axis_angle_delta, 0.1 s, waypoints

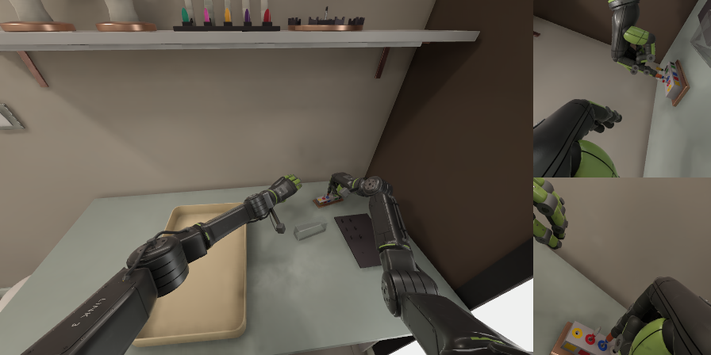R 661 -365 61, 32 15 -94, 93 15 34, 0, tips 21 44 81, 17 48 124, 6 44 75, -10 40 66, -23 38 60. L 660 -181 77, 66 -23 -71, -23 84 -49, 96, tips 15 12 123, 21 -106 124, 4 -106 125, -13 -107 122, -28 -104 102. Base. Head -8 38. Camera 106 -13 610, 78 -11 -62, -14 -99 0

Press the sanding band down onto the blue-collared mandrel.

right position: -0.2 0.2 -1.6; rotation: -0.37 0.93 0.03 1.0; thumb: 0.1 0.0 0.0; index: 0.0 0.1 0.0; middle: 0.0 0.0 0.0; ring: 0.0 0.0 0.0; little: 0.0 0.0 0.0
left position: 0.1 0.0 -0.1; rotation: 0.12 0.86 0.49 0.8; middle: 0.0 0.0 0.0
base: 0.0 0.0 0.0
head: 0.6 -0.1
